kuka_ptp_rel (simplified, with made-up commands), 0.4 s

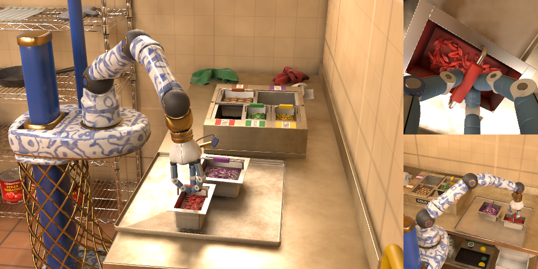R joints 42 53 -19 62 24 63 29, 474 -470 104, 16 -1 -99, -3 -100 1, 9, tips 0 -17 146, 8 7 142, -7 7 142. Torso joints 583. Base. Camera 677 -1725 814, -13 91 -40, 99 14 -1

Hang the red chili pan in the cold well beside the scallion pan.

PTP_REL {A1 -1.25, A2 -4.87, A3 -0.98, A4 -1.35, A5 -1.44, A6 5.93, A7 2.23}
GRIP(0.0)
SET_index({index_x 1.2, index_y 0.3, index_z 1.0})
SET_middle({middle_x -1.1, middle_y -0.7, middle_z 0.9})
